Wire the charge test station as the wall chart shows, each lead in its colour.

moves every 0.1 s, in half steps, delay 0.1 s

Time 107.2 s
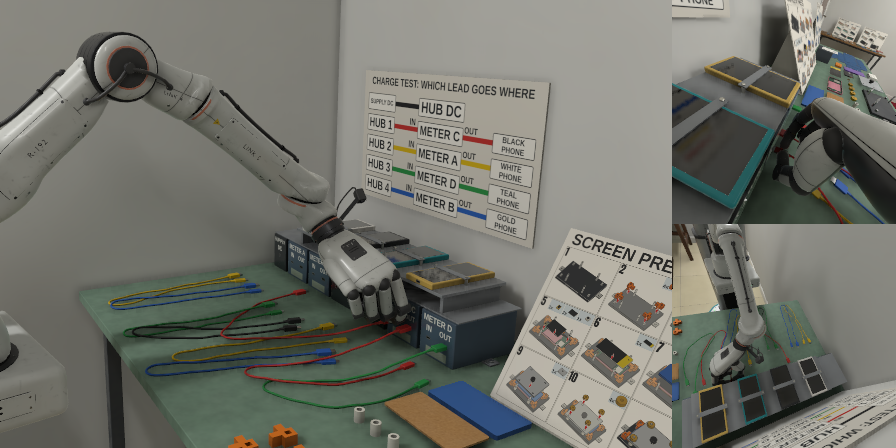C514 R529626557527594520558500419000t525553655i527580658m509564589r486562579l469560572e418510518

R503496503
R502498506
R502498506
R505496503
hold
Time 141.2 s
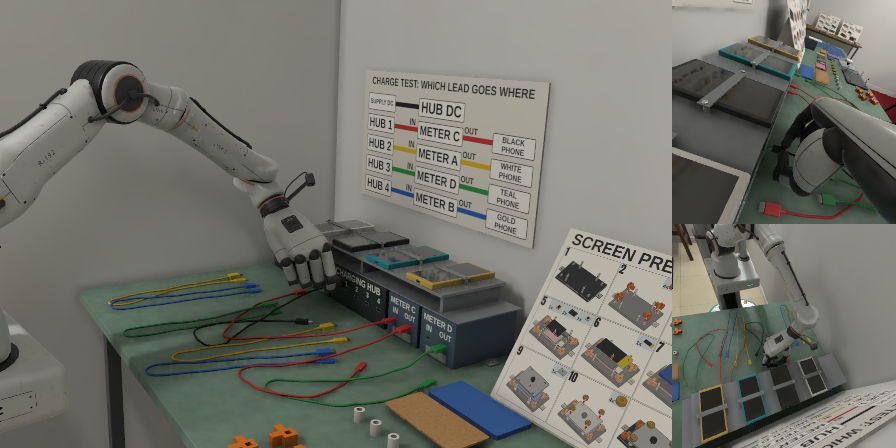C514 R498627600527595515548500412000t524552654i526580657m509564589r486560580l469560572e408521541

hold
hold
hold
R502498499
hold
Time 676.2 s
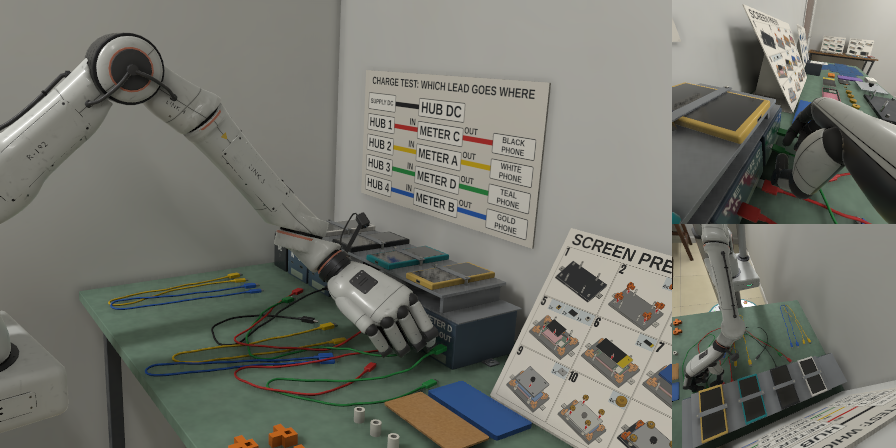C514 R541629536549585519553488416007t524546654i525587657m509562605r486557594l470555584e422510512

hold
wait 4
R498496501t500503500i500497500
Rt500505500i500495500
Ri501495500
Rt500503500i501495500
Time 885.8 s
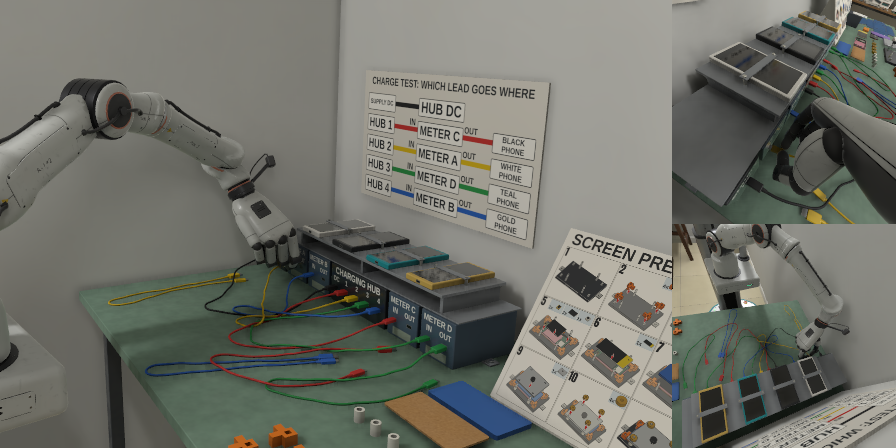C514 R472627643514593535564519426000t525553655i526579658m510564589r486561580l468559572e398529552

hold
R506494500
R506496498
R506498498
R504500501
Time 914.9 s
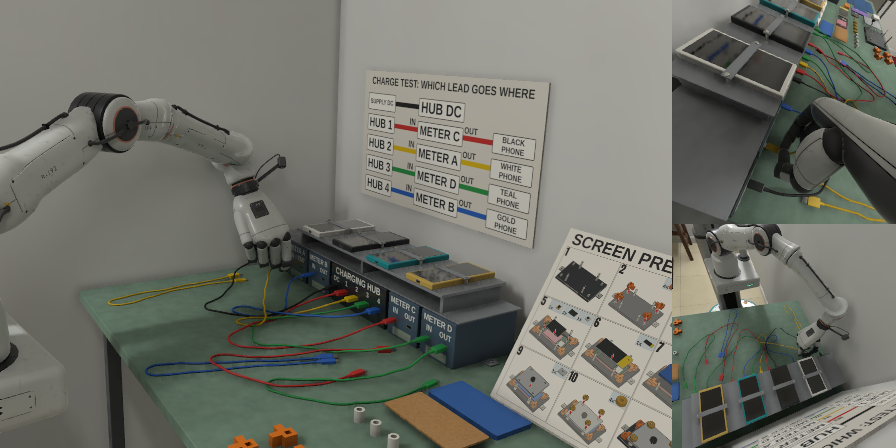C514 R470628642510593535548526416000t524557655i527574657m509564589r486561579l469559572e401535554

hold
hold
R511494503
R512492505
hold
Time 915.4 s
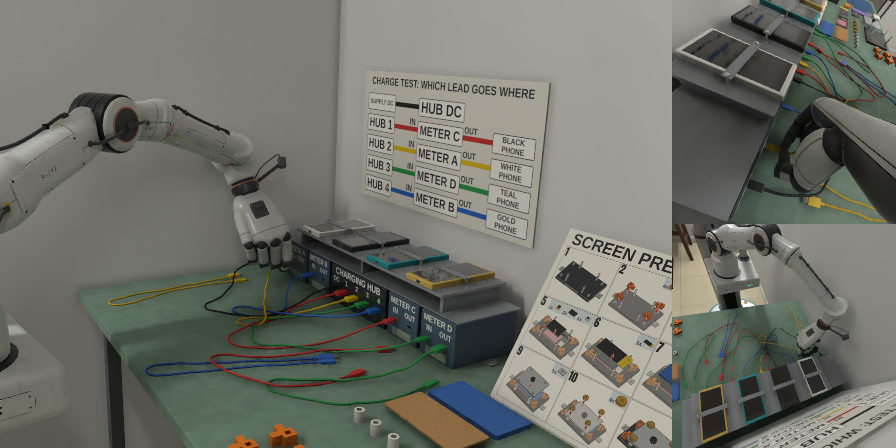C514 R470628642510593535548526416000t524557655i527574657m509564589r486561579l469559572e401536554

hold
R508496500
hold
Rt503518489
R503496497t502512492i503488491m500500503r500499502l501499502
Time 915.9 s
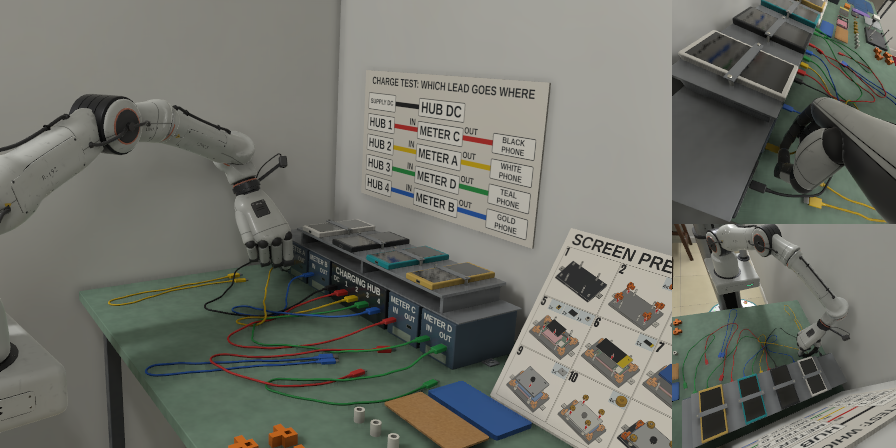C514 R471628642510593535548526416000t524557655i527574658m509564589r486561579l469559572e401536555

R500496494t500500498i500501497m499498510r500498505l501498504
R499496496t499492500i498511499m499497512r500496511l501497510
Rt499490501i497512500m499501510r500498507l501498506
R495500495504510501500t500490501i498510501m500500503
R491500496509520502500t500494500i499503500m500500503r500500503l500500502
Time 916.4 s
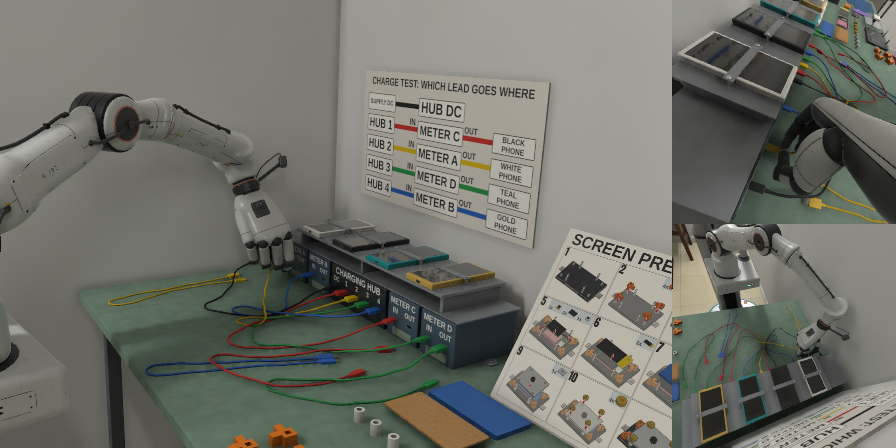C514 R471628642510593535548526416000t524551654i526583656m509562601r486558589l470556580e401535554

R493498496506514500500t500499500m500500503
Rt500501500m500500503l500500502
Rt500502500m500500502r500500503l501500502
R499498498
R496494495t500502500i500498500l501500502
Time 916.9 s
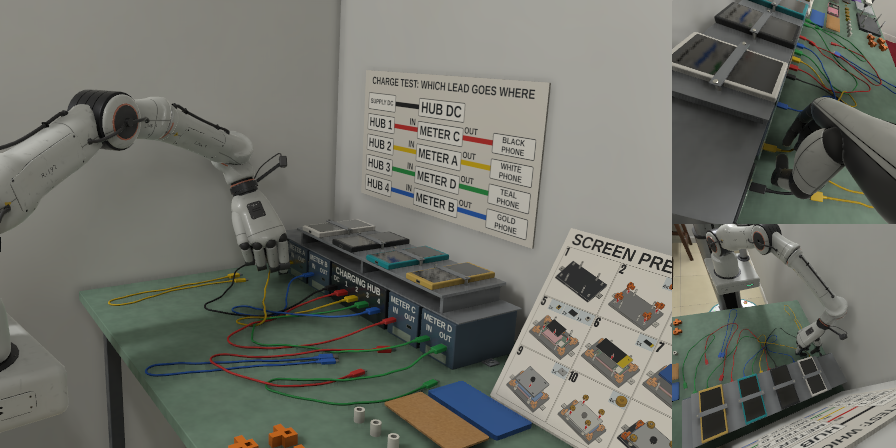C514 R469628642513592537540530413006t524547655i525586656m509562605r486558592l469556583e400534554

R485474483500498500500t500503499i500497499m500501500r500500499l500499500
R471454471498492499500t500501500i500498500m500500501r500499500l500500501
R457462464495482497500t500503499i500497499m500500499r500500499l500500499
R449486467492472494500t500500501i500500501m500500501r500500501l500500501
R451500474490468493500t500502499i500497499m500500499r500500499l500500499
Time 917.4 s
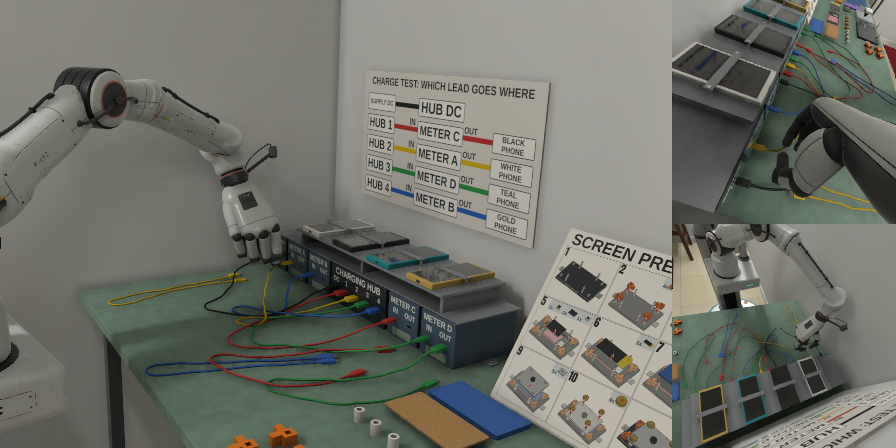C514 R463622637512592537547528416002t524550654i525584656m509561605r486557593l470556584e396523549

R460498482489468491500t500499500i500500501m500501501r500500501l500500501
R466498483489468491500t500499500
R465496481492466492500i500501500
R467496480493466490500
R467496480493466490500
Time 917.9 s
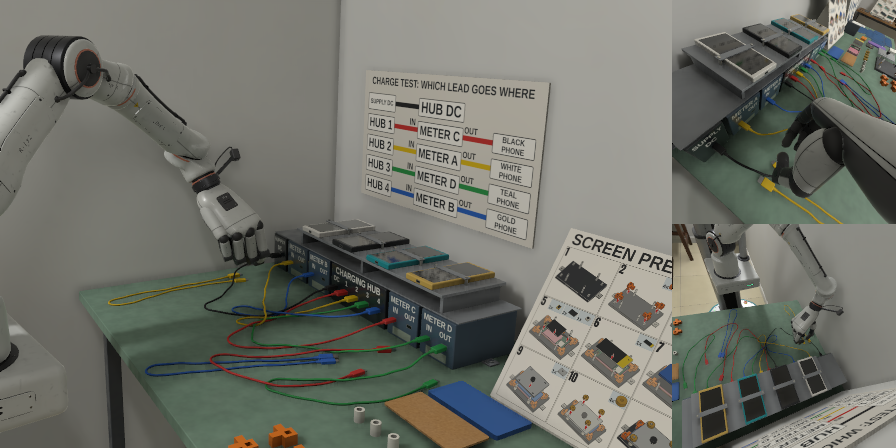C514 R452622631508594532573516434002t524550654i525584657m509562605r486557594l469555585e388511542

R467500480493468490500
R467502478495468489500
R461510478495472491500
R457518479496476493500
R456528483498482492500
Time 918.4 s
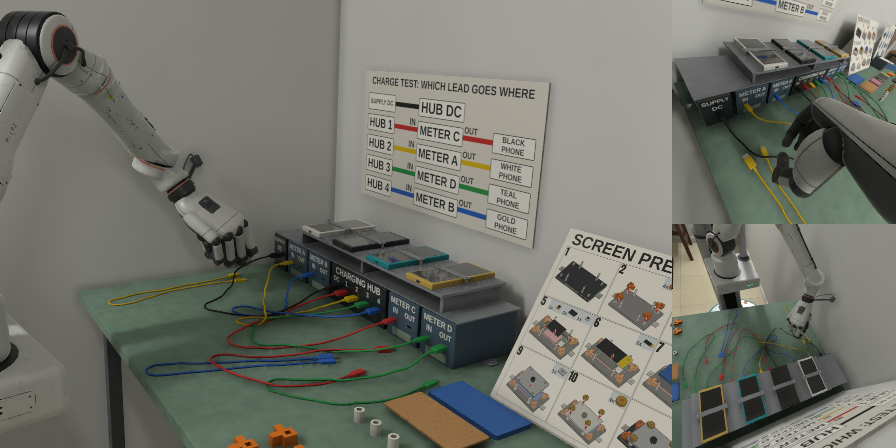C514 R441624626508595529592504461003t524549654i526584657m509562605r486557594l469555585e380502534

R461530486501488496500
R476520490499494498500
R494506493
hold
hold
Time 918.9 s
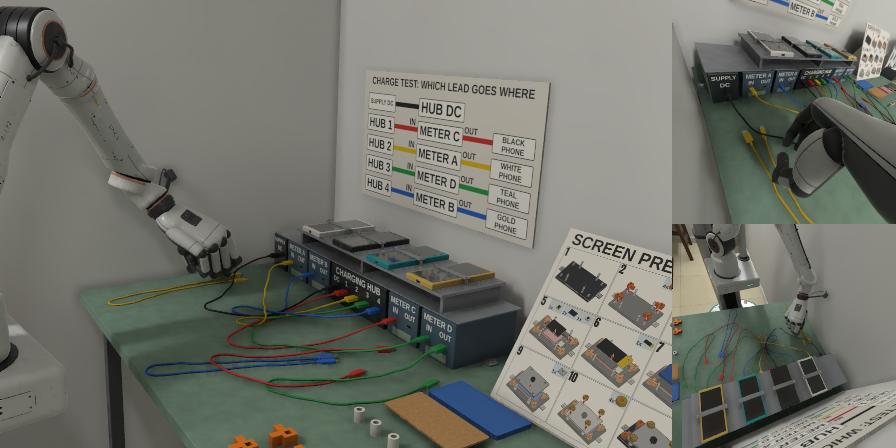C514 R435629623510595529595500469003t524549654i526584657m509562605r486557594l469555585e378501534

R491506505510504506500t500498500i500501500
R484516509519508509500
R483522507519508507500
R489522505514506504500
R494520502
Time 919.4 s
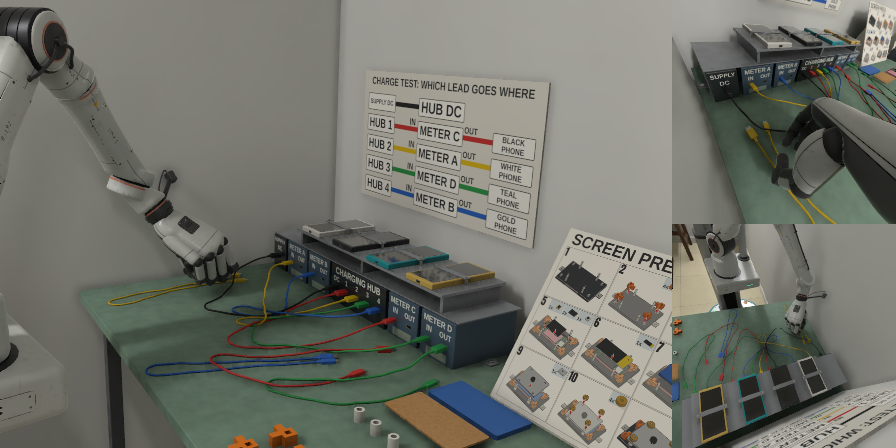C514 R432633626507592539593508464005t524548654i526585657m509562605r486557594l469555585e378502535

R498512499502500501500
R499504498
hold
hold
R499502498t500506501i500496501
R499504498t500506500
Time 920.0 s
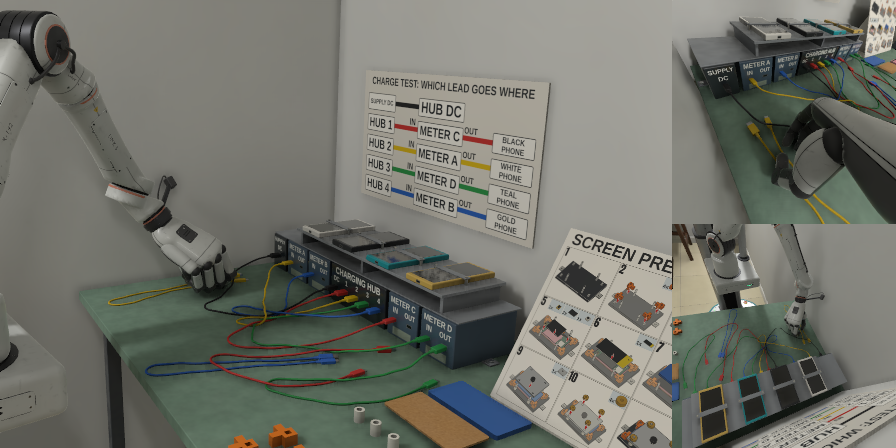C514 R431636626506591541593510464005t524548654i526585656m509562605r486557594l469555585e379503536

Rt500505500i500496501
R499504496t500504500i500496501
R496502485i500496500
R491500469500502500500t500503500i500496500
R487498452496506499500t499503500i500496500
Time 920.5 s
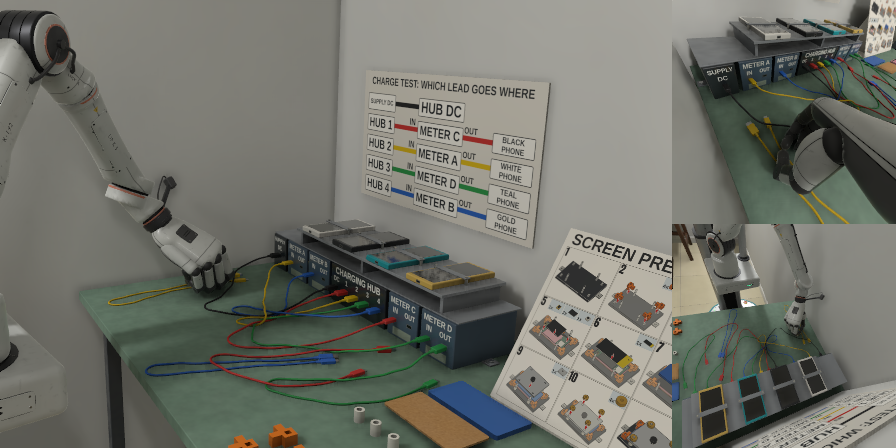C514 R431636625506591541593510464000t525556655i526578656m509562605r486557594l469555585e378502535

R483496440494508500500t499504500i500496500
R481498433493510498500i501495500
R479498427491512498500t500504500i501495499
R479498427491514498500t500500499i500498499
R479500427491514498500t500508495i501493495m500500498r500500498l501500498
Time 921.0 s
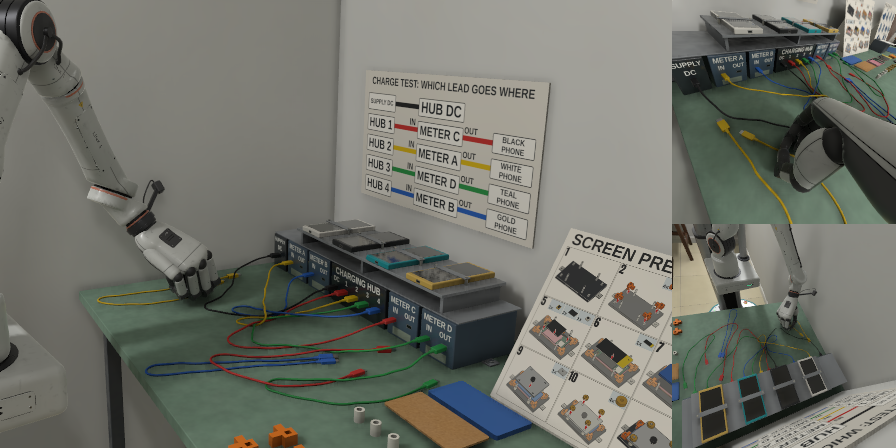C514 R427635609511593536590506456000t525558656i527575658m509562605r486557594l469555585e375498529

R478500427494514500500t502515492i503486491m500499495r500500496l501501496
R478498427496514499500t503520489i504481488r500500496
R477498425496514499500m500500495r500500496l501501496
R478500427496514501500m500500495r500500496l501501496
R478500427496514501500r500500496
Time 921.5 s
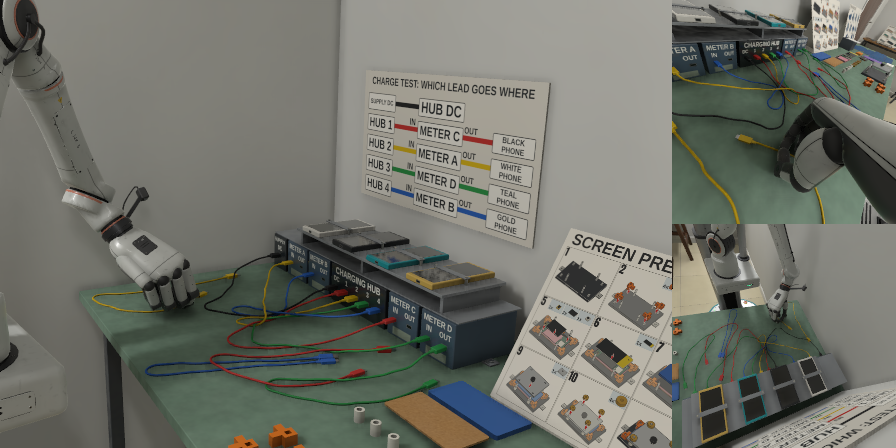C514 R421635589517594529583503445000t525558655i527574658m509561600r486557590l470557581e372493523

R478500427496514501500m500500496r499501496l500501497
R479500431496514501500m500500496r499501496l500500497
R482500436496512501500m500500496r500501496l500501497
R485500448496510501500m500500496r500501496l500501497
R489500460498508501500m500501497l500501497
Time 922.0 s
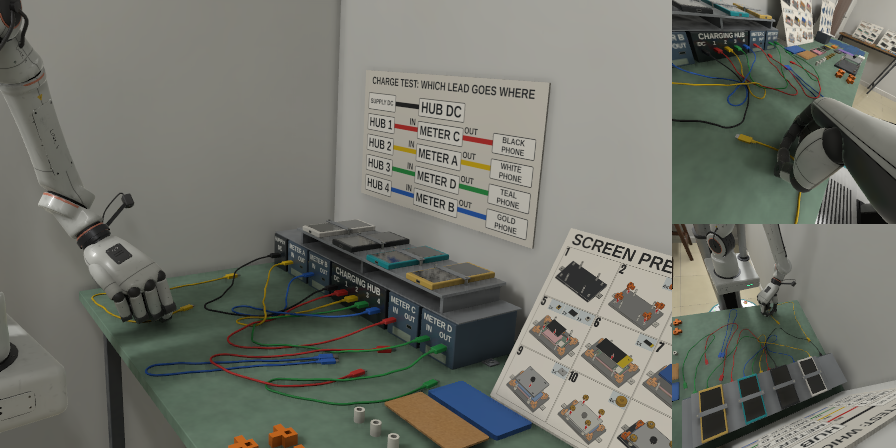C514 R415635570520595525576501434000t525558655i527574658m509562593r486558583l470558575e369490515

R494500477498504501500r499502498l500501498
R500500492498502501500m500502498
Rr499502499
Rr500502499
hold
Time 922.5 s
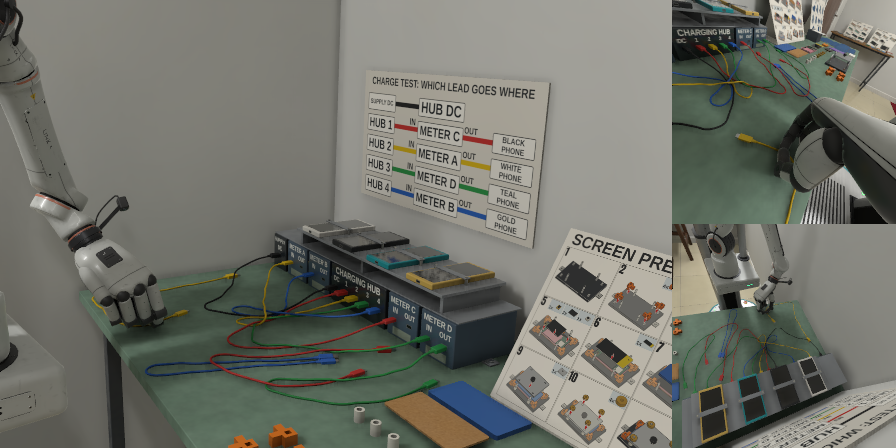C514 R413635565521595523573501432000t525558655i527574658m509564589r485560580l469559573e368489513

Rt502517490i503484489m500500501r500500501l500500501
R499500498t501507494i501494494m500500503r500497504l500500504
Rt500495498i499506498m499498512r500496510l501498506
Rt499491499i498510499m499500511r500497512l501496509
Rt500489501i499510501m499499511l501497507
Rt500494501i499505501m500500507r500500503l501499505
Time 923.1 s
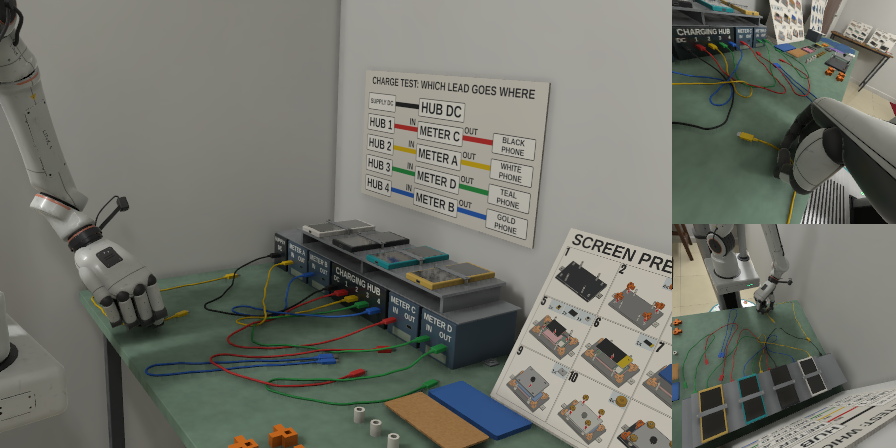C514 R413635565521595523573501431000t525555653i526580656m509562599r486557589l469557579e368489513

Rr500500502
hold
R501492498
R501480498
R501468498l500499501
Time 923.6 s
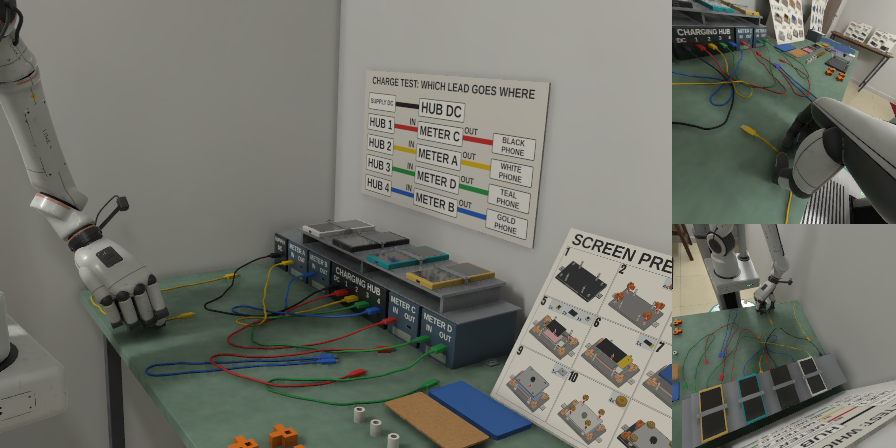C514 R413634565521595523573501432004t525549654i525585657m509562605r486557594l470556584e368488511

R500464500
R500472500
hold
R501498498
hold
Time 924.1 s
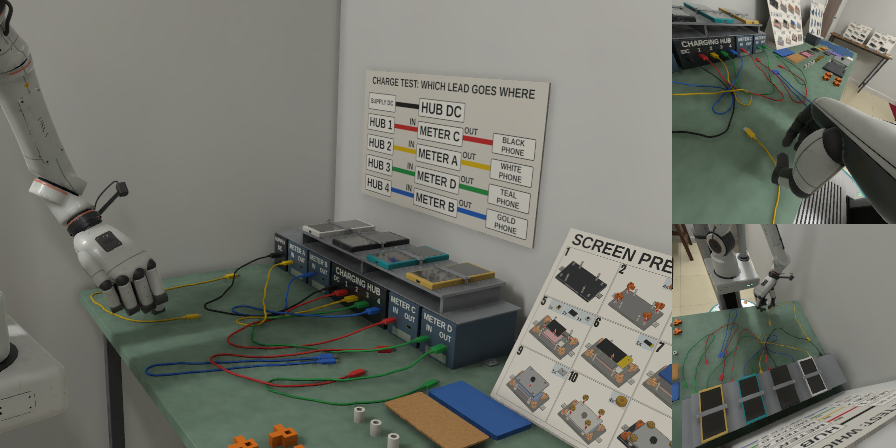C514 R413628565521595523573501432004t525549654i525585657m509562605r486557594l470555585e368486506

hold
hold
hold
hold
hold
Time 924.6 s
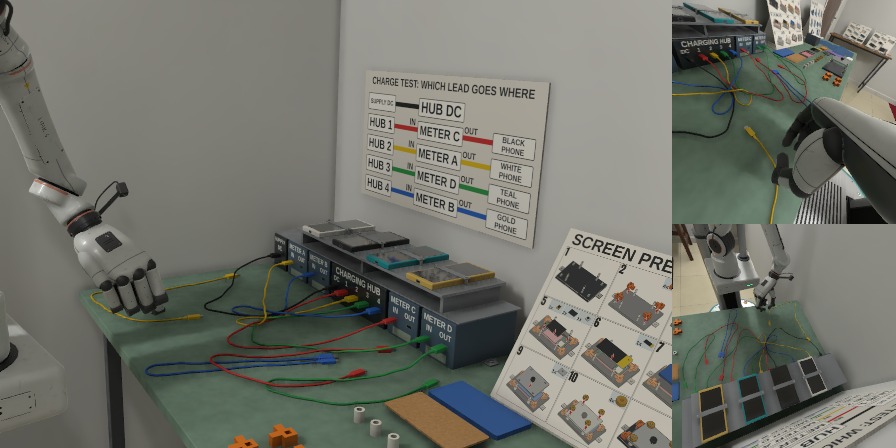C514 R413628565521595523573501432004t525549654i525585657m509562605r486557594l470555585e368486506

hold
R509478524502494499500t500499500
R517462551504486499500
R520466571506482500500
R523484583508478500500
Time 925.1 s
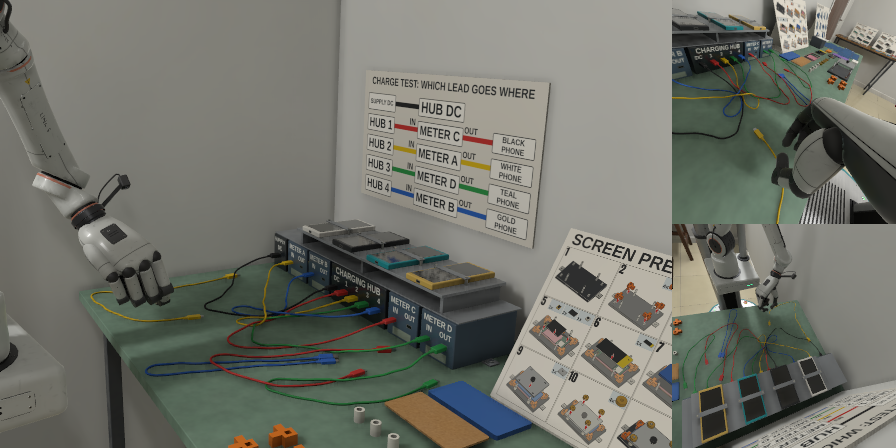C514 R415624571520595525576501435004t524548654i525585657m509562605r486557594l470555585e368486505

R527494590508474500500
R527498590508474500500i501500500m499500500
R528498592511474501500
R528498592511474501500
R527498590511474501500i499500500m501500500
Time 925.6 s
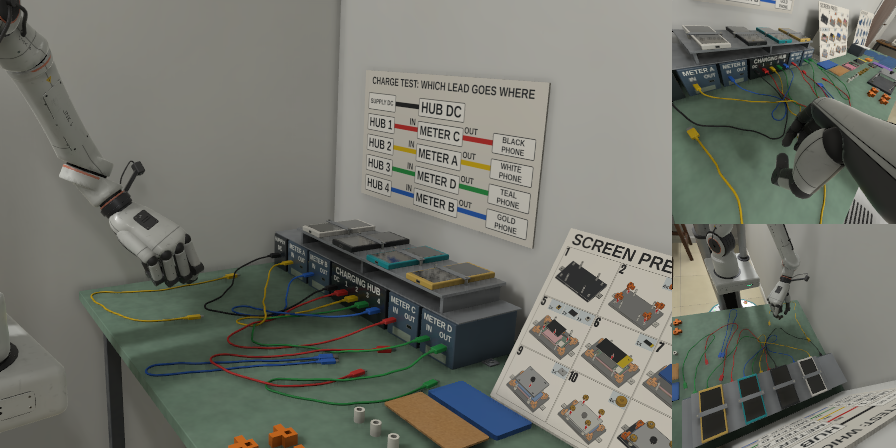C514 R422622596512593535589506455005t524548654i526585657m508562605r486557594l470555585e371489512

R527500588511476501500
R523508583510478499500
R520518571508482500500
R515526554506488500500
R513530538504492501500
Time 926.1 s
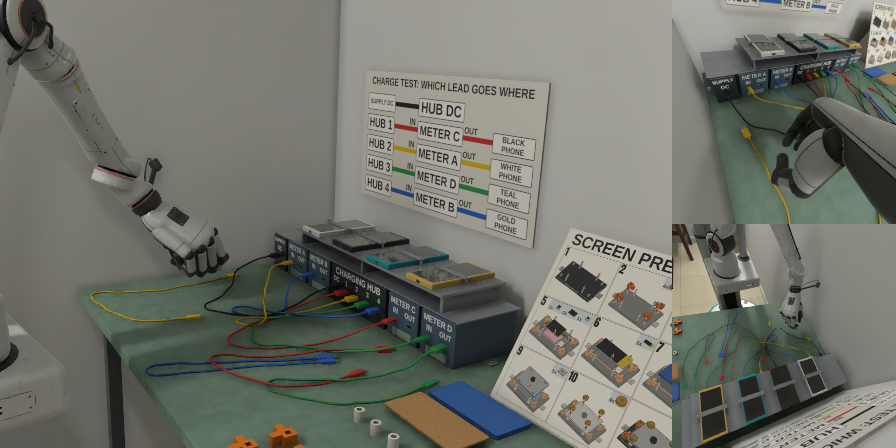C514 R428624620502590543596510475005t524548654i525585657m509562605r486557594l470555585e376494523

R505520519
hold
hold
R499496496502500499500
hold
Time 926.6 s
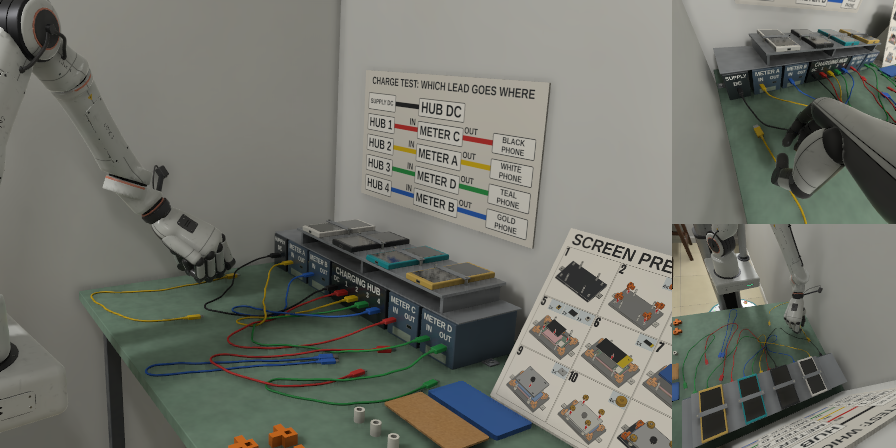C514 R429629625500590544597511479005t524548654i525585657m509562605r486557594l470555585e378497528

R502500499
R503510512502498499500
R503520524502496499500
R503524524
R502522514
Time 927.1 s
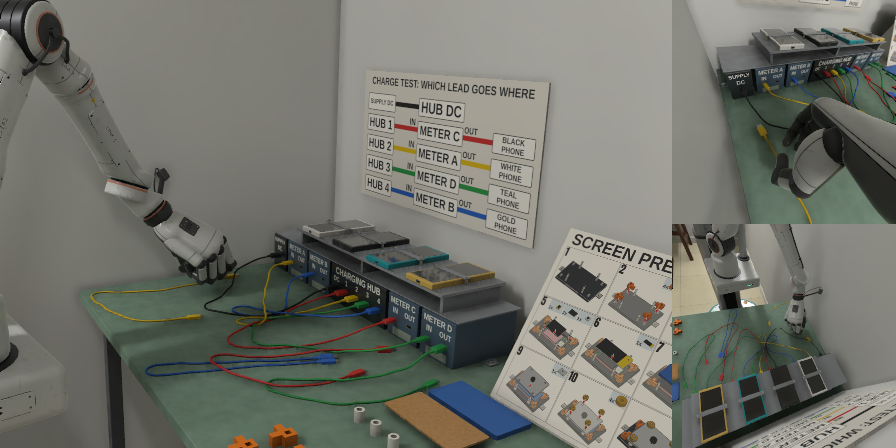C514 R430631628500589545597511480005t524548654i525585657m509562605r486557594l470555585e379499531

R501516504
R500512500
hold
R499502496500498500500
hold
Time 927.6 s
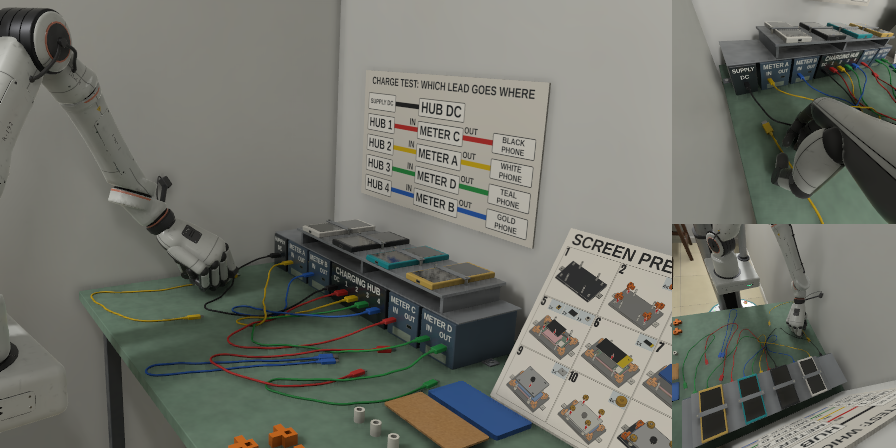C514 R430635631500589545598510480005t524548654i525585656m509562605r486557594l470555585e380502534

hold
R499504496t500505500i500496500
R499506496
hold
Rt500503500i500497501
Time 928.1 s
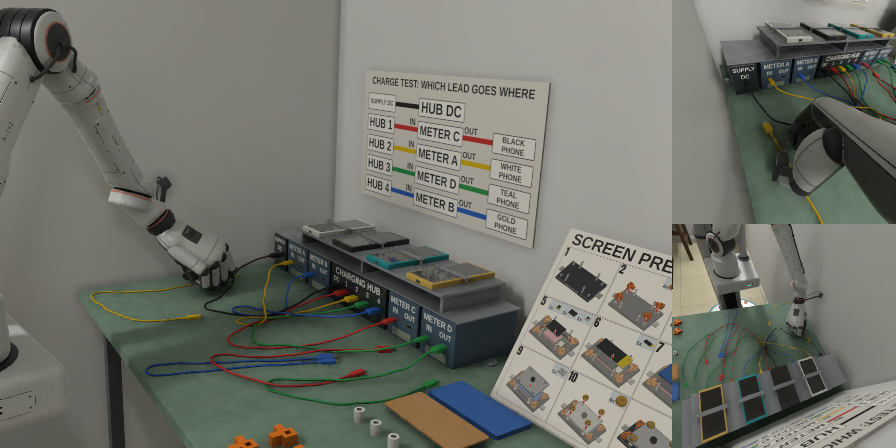C514 R430636631500589545598510481000t525552654i526582655m509562605r486557594l470555585e380502534

R494500487t500503500i500497501
R489498474498500501500i500497501
R484498459496502499500t500503500i501496501
R482498449495502497500t500503500i501496500
R479496441493502498500t500504500i501496500
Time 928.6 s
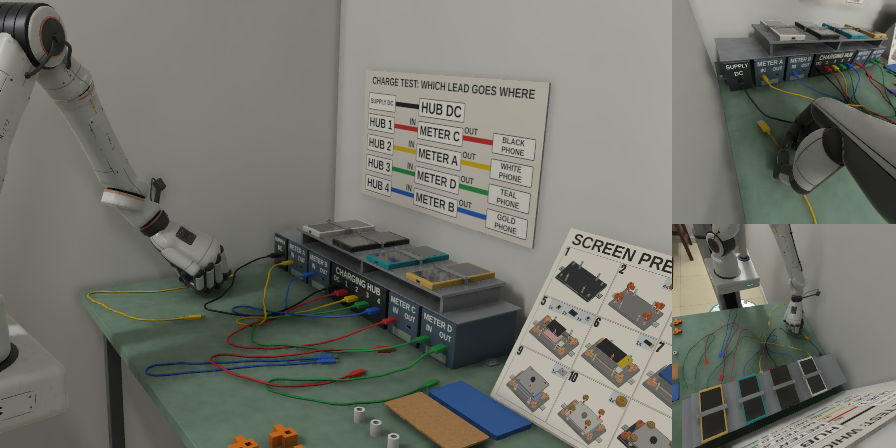C514 R428636625500590543598509480000t525556654i527577657m509562605r486557594l470555585e378500532

R478496436493502498500t500504500i500495499
R479498433491502496500t500504500
R480500435490504494500t500505500i500495499
R481500439490504494500t501504498i501496498r500501499l500500499
R484500444491502496500t502511494i503489493m500500497r500501496l501501497
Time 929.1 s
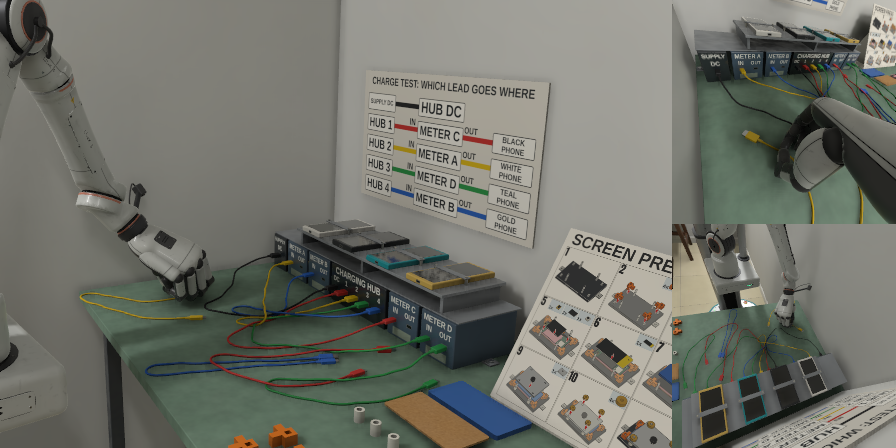C514 R422635606506593536597503477000t524558656i526575658m509562605r486557594l470555585e374494524

R487502452493502498500t503517489i504482488m500499495r500500496l501501496
R490502463495502497500t502519488i503480487r500500496l501501496
R494500479t502519488m500500495r500500496l501501496
Rm500500495r500500496
Rr500501496l501501497
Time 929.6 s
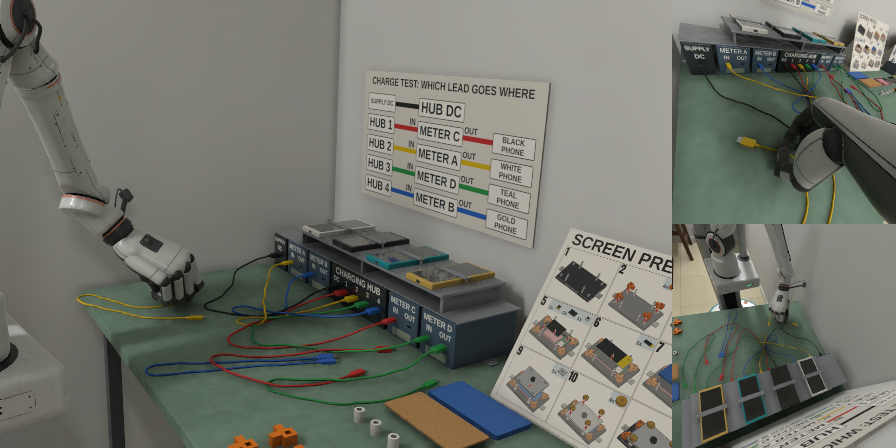C514 R420635598508594533597500476000t525559655i527574658m509561598r486557588l470557579e372492521

Rm500500496r500501496l500501497
Ri503481488m500500497
Rt502512492i502488491m499500500r500499500l501499500
Rt501500497i500500496m500500507r500499503l501498505
Rt500491499i499509499m500500509r500499509l500499505
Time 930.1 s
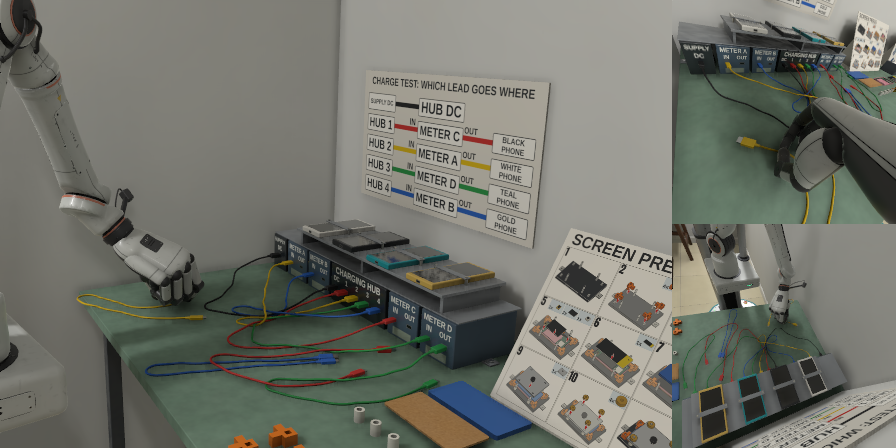C514 R420635598508594532597500476000t525558655i527574657m509561595r486557585l470557576e372492521

Rt500490500i498510500m500500506l500499504
Ri498509501m500500503r499501505l500500502
Rm500500503r499501502l500500503
Rt500499500i500501500
R501496498m499501502l500500502
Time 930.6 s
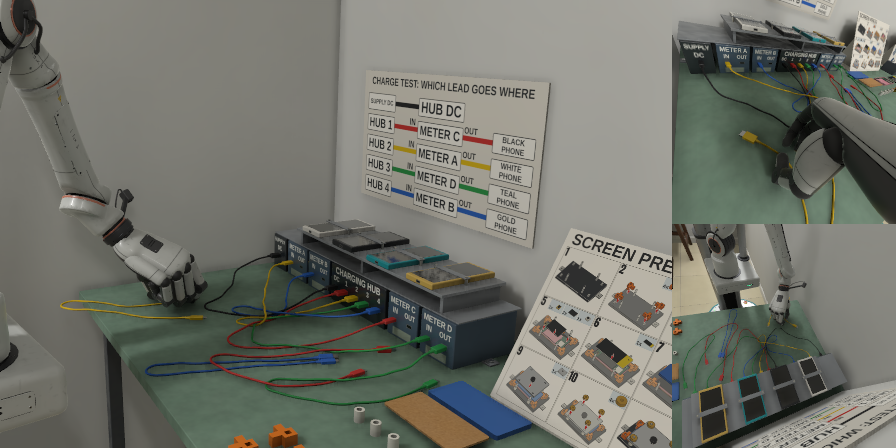C514 R420636598508594532597500476004t524548654i525585656m509561604r486557593l469556583e372492521

R501486498t500501500i500499500
R499474498m500501501
R499464498
R501464498
R501478498
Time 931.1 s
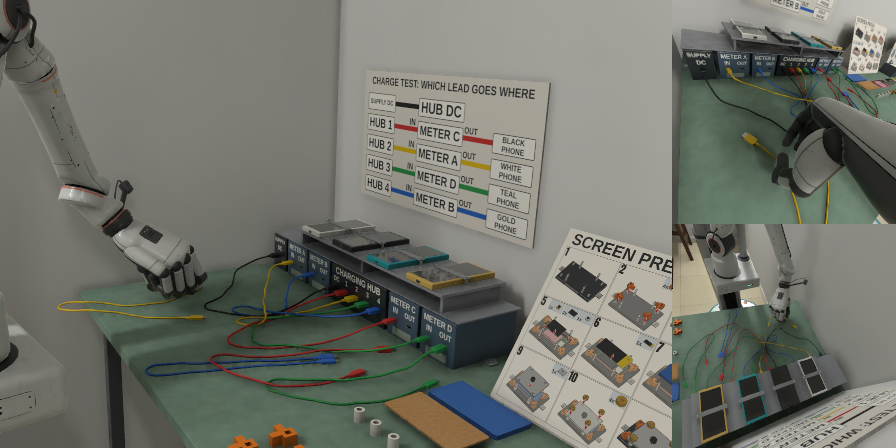C514 R420629598508594532597500476003t524549654i525585656m509562605r486557594l469556584e371490516

hold
hold
hold
R500498500501502502500
R500496506501512504500
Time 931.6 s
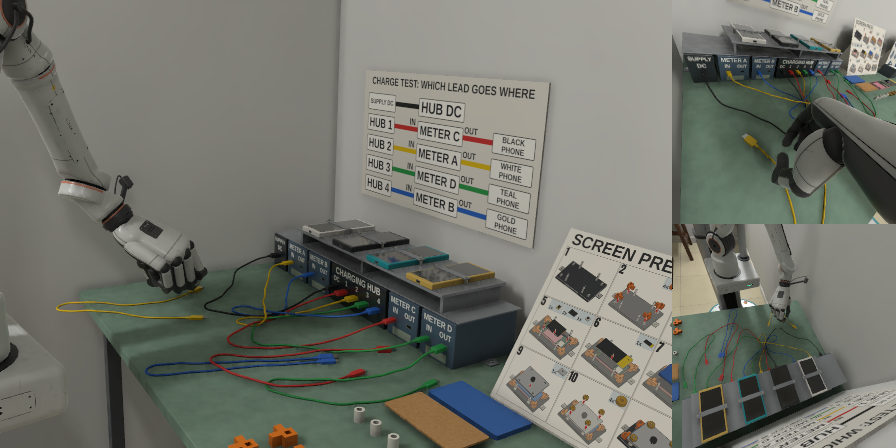C514 R420628598508594532597500475003t525549654i525585656m509562605r486557594l469556584e371490515

R497494513500522506500
R497496513500526506500
R498498507500526508500
R499498504502526508500
R500498506502526508500
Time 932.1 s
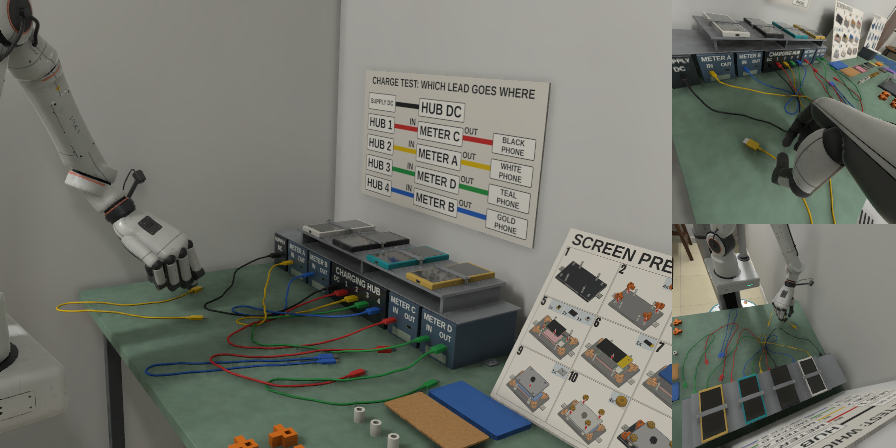C514 R419628601509595531588507453003t524549654i525585656m509562605r486557594l469556584e371492520

R499498511502526508500
R497500513502524506500
hold
R500498500501502502500
hold
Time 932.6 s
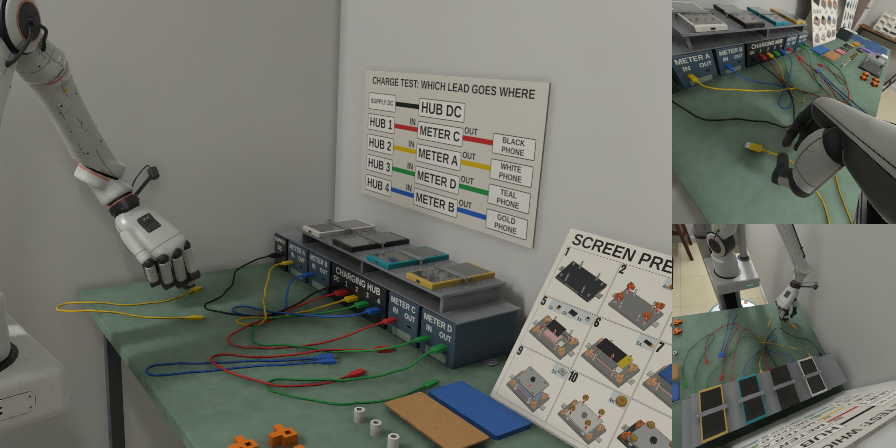C514 R418628603511595530579510440003t525549654i525585656m509562605r486557594l469556584e372495525

hold
R513510515
R523520529t500502499i500498499m500500499r500500499l501500500
R523524531500498500500t500499500i499500500m499500500r501500500l501499501
R518522526t500502499i500498499m500500499r500500499l501500500
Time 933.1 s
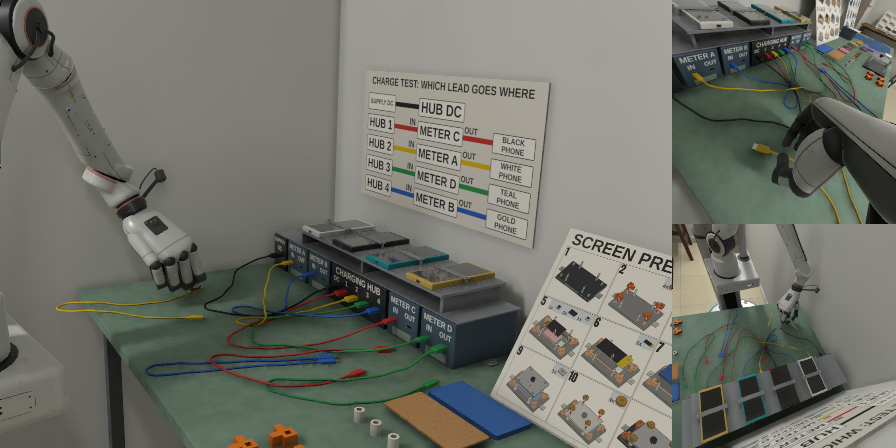C514 R422631609510595530580511440002t525550654i525584656m509562605r486557593l470556584e374498530

R510520514t500500501i500500501m500500501r500500501l500500501
R502518501
R499510498
hold
hold
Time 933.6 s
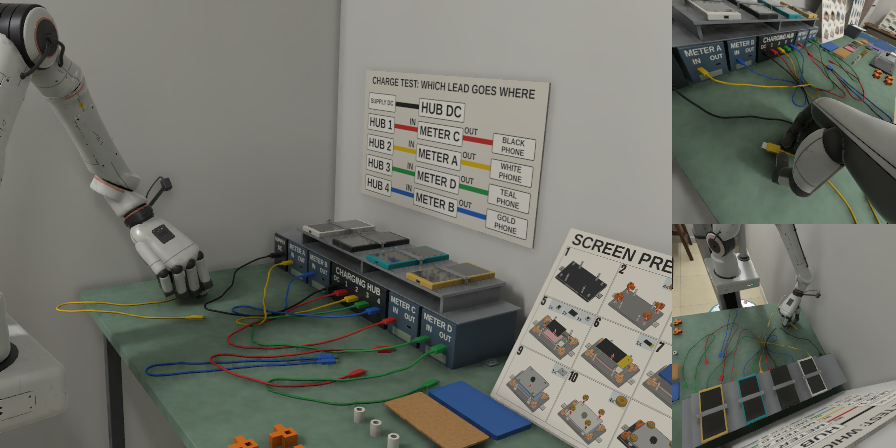C514 R423635611510595531580511441002t525550655i525585657m509562605r486557594l469556585e375500533

Rt500503500i500497500
Rt500505500i501495500
Ri501494500
Rt500504500i501494500
Rt500504500i500495500
Ri500494499
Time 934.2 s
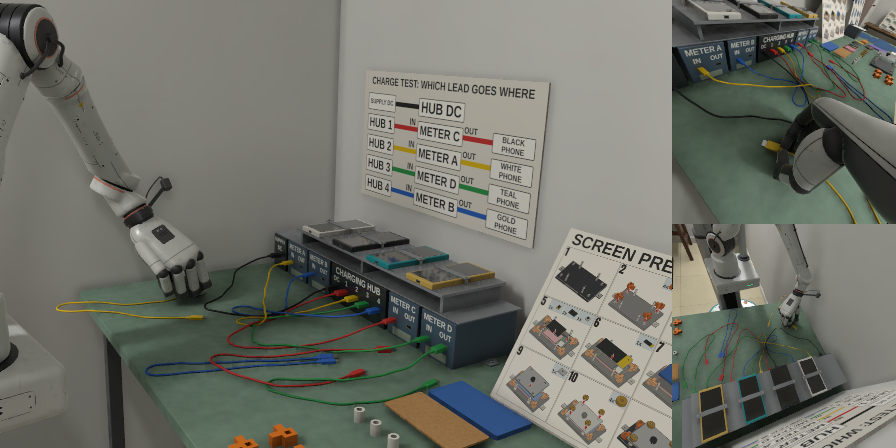C514 R423635611510595531580511441000t525555655i526578657m509562606r486557594l469556585e375500533

Rt500498499i501494499
Ri501495499
Rt500504498i500497498r500500499l501500499
R499488496t501513495i501492494m500500496r500500496l501500497
R498476494t502519491i503487490m500499495l501501496
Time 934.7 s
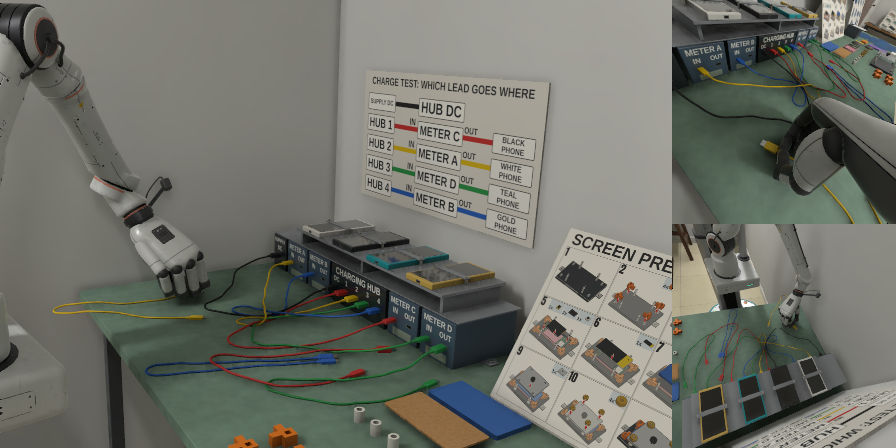C514 R423635611510595531580511441000t524555654i527573657m509562605r486557594l470556585e375500533

R498468494t503520490i504484489r500500496l501501496
R498470492i504483489m500500495r500500496l501501496
R496480495m500500495r500500496
Rr500501496l500501497
Rt503519489i504482488m500500496r500501496l500501497
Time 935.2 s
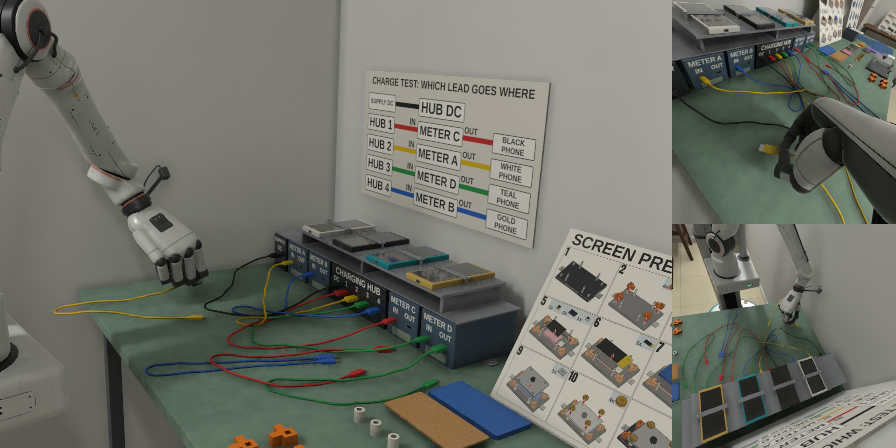C514 R423629610510595531580511441000t524557655i526574657m509561597r486557587l470557578e374497529

Rm500500496r500501496l500501497
R501498498m500500496r500501496l500501497
R511488501502502499500m500501496r499501496l500501497
R527472507502506501500r499501497l500501497
R548464516501512504500m500502498r499502498
